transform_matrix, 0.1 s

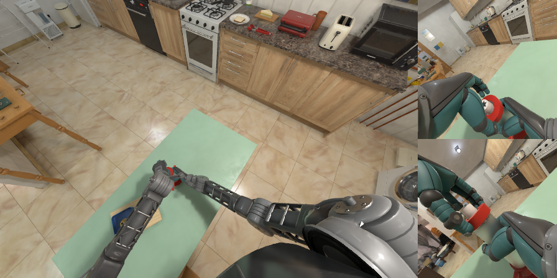R 477 112 919, 18 96 -20, 98 -19 0, 0, tips 16 41 121, 22 59 121, 5 49 122, -12 56 118. L 477 73 995, 0 0 -100, -100 -2 0, 68, tips 15 -5 124, 24 -88 125, 6 -88 125, -10 -40 66. Base. Camera 214 -32 1740, 38 -23 -90, -51 -86 0
right matrix: 0.041 0.982 0.185 0.477 0.195 -0.189 0.962 0.112 0.980 -0.003 -0.199 0.919; gripper: 0.000; thumb: 0.016 0.041 0.121; index: 0.022 0.059 0.121; middle: 0.005 0.049 0.122; ring: -0.012 0.056 0.118
left matrix: 0.025 -1.000 -0.002 0.477 -1.000 -0.025 0.002 0.073 -0.002 0.002 -1.000 0.995; gripper: 0.068; thumb: 0.015 -0.005 0.124; index: 0.024 -0.088 0.125; middle: 0.006 -0.088 0.125; ring: -0.010 -0.040 0.066
base: 0.000 0.000 0.000

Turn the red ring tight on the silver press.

right matrix: 0.038 0.982 0.186 0.478 0.195 -0.190 0.962 0.112 0.980 -0.001 -0.199 0.919; thumb: 0.017 0.062 0.112; index: 0.021 0.051 0.119; middle: 0.004 0.045 0.121; ring: -0.012 0.053 0.118
left matrix: 0.467 -0.884 -0.009 0.475 -0.884 -0.467 0.012 0.072 -0.015 0.003 -1.000 0.993
